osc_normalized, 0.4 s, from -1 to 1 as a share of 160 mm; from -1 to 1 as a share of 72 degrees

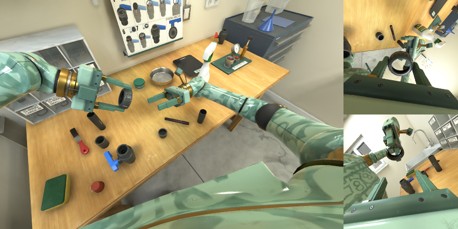R 439 -55 177, -28 95 11, 85 30 -43, 78. L 430 42 245, -1 -80 -60, 43 -55 72, 64. Base. Head -17 54. Camera 130 -21 532, 56 -17 -81, -30 -96 0

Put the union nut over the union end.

[-0.169, 0.382, -0.411, -0.015, -0.232, 0.241, -0.42, -0.386, 0.214, -0.326, 0.384, -0.048, -0.054, -0.08, 0.000, 0.000, 0.000, 0.000, 0.000]
